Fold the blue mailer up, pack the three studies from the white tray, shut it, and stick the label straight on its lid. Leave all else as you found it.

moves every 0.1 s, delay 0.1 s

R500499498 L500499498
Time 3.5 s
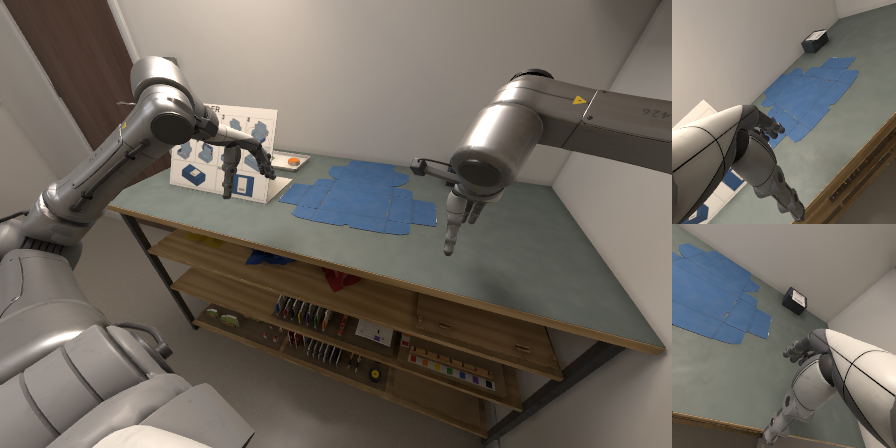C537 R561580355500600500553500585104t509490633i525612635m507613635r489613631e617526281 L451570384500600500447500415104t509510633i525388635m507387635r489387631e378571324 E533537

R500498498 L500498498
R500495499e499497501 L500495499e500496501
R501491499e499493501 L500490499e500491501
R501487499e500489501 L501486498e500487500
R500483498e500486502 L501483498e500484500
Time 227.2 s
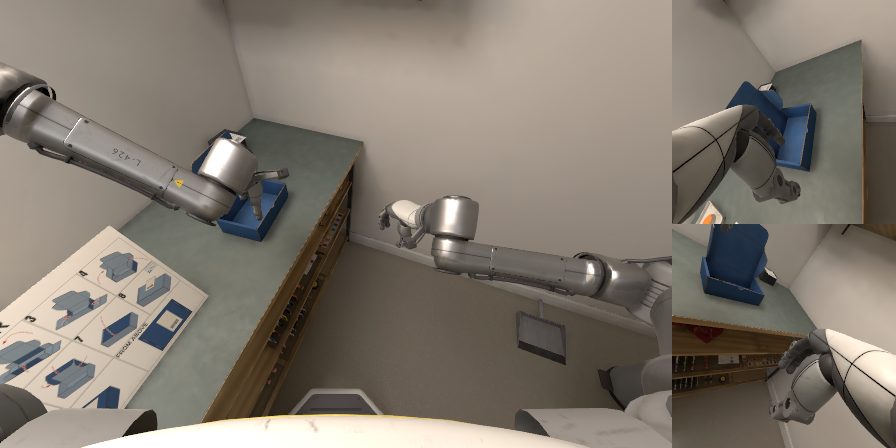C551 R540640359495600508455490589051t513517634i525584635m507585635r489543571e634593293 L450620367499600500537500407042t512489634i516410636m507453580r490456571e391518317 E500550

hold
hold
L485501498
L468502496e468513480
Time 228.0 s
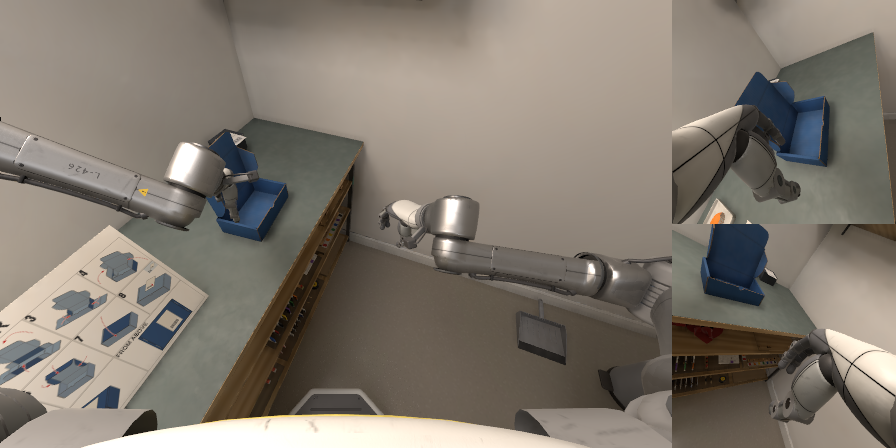C551 R540640359495600508455490589051t513517634i525584635m507585635r489543571e634593293 L433622365499600500537501407042t512489634i516410636m507453580r490456571e376522306 E500550

L447504496e471507463
L448505496501499500500e475507464
L448506497e478510466
L448507498
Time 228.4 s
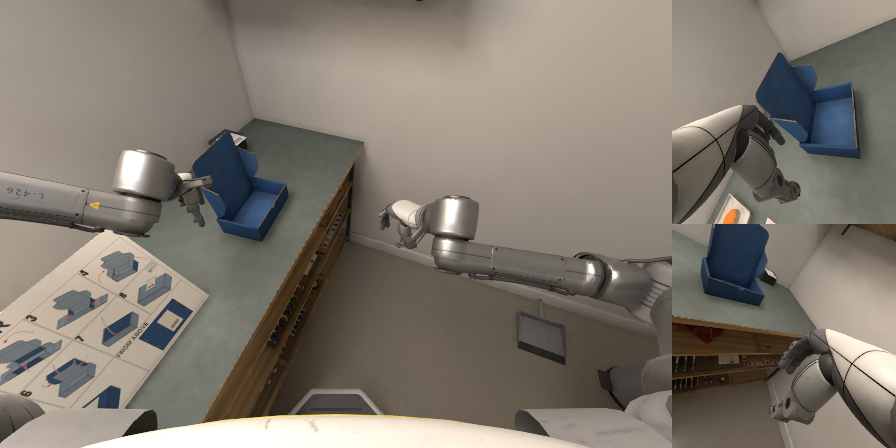C551 R540640359495600508455490589051t513517634i525584635m507585635r489543571e634593294 L410624364499600500538501408042t512489634i516410636m507453580r490456571e363527289 E500550

L448508500
L449510501500499500500
L449510502
L450510503501499500500e496503490
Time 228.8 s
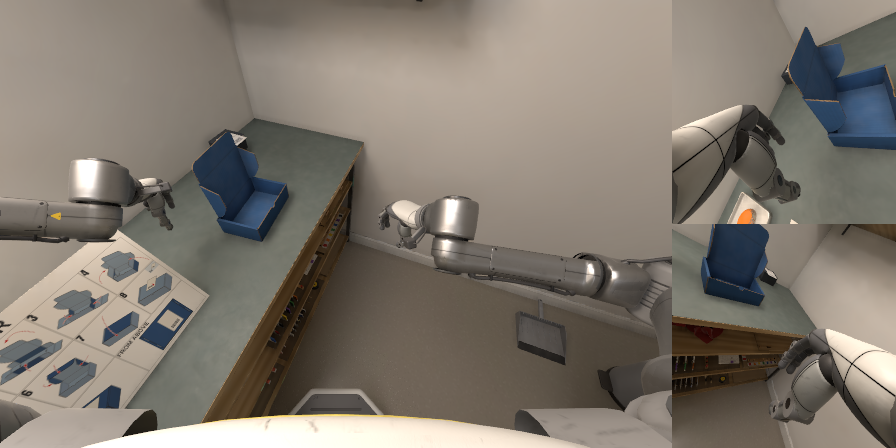C551 R540640359496600508455490589051t513517634i525584635m507585635r489543571e634593294 L387628364499600500539500408042t512489634i516410636m507453580r490456571e357529277 E500550

L450510503e497503493
L450510503e497505495
L449511502e498506498
L449511502501499500500e499507501
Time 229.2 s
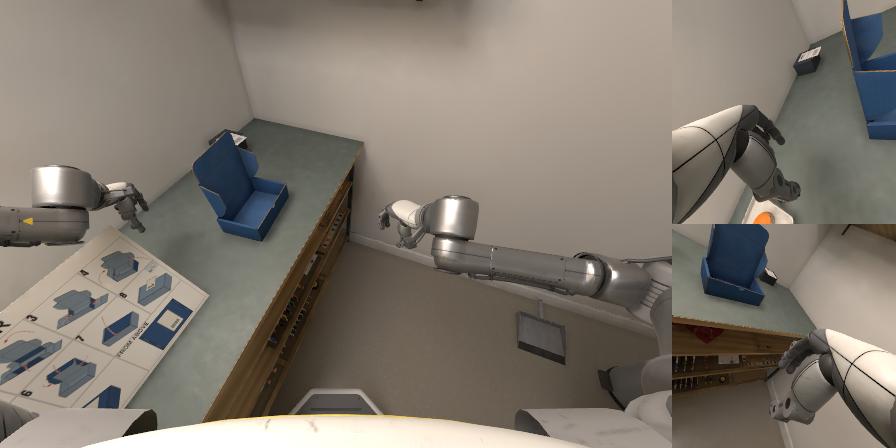C551 R540640359496600508455490589051t513517634i525584635m507585635r489543571e634593294 L365633365500600500539500408042t512489634i516410636m507453580r490456571e355531272 E500550

L450512499
L451513495
L456517486
L462520476
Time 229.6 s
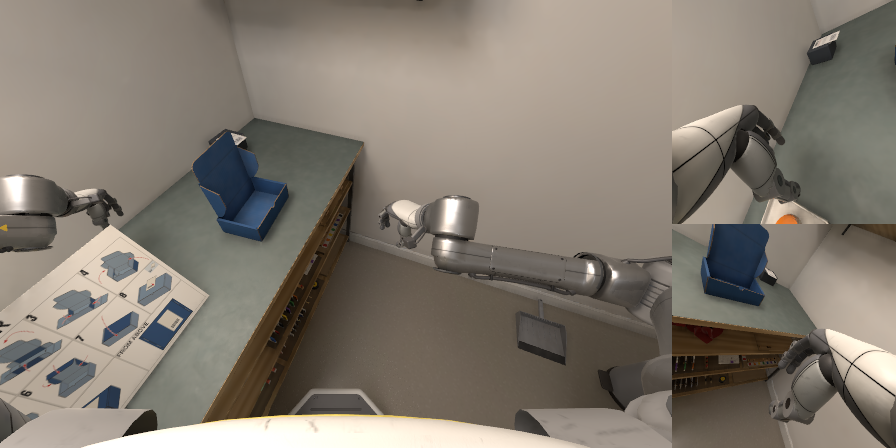C551 R540640359496600508455491589051t513517634i525584635m507585635r489543571e634593294 L343639365500600501540501408042t512489634i516410636m507453580r490456571e354534271 E500550

L470523466
L477525460
L483528461
L487530467
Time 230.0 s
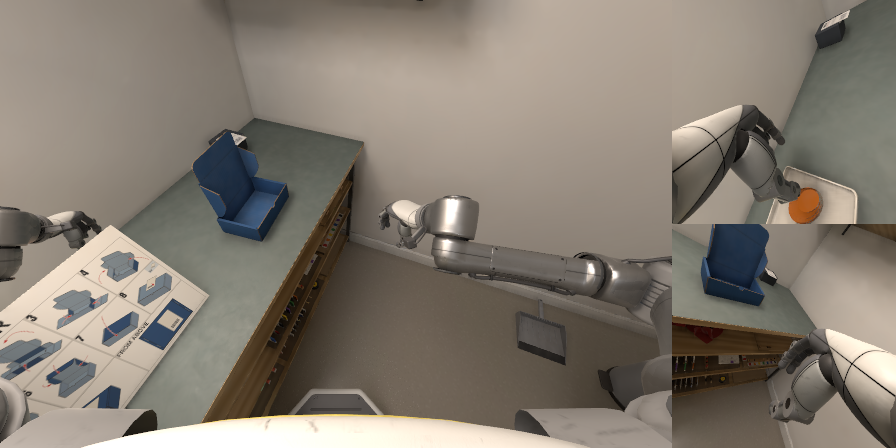C551 R540640359496600508455491589051t513517634i525584635m507585635r489543571e635593294 L329650352500600501540501408042t512489634i516410636m507453580r490456571e351542263 E500550

L493534479
L498533490
L500520497
L501506499
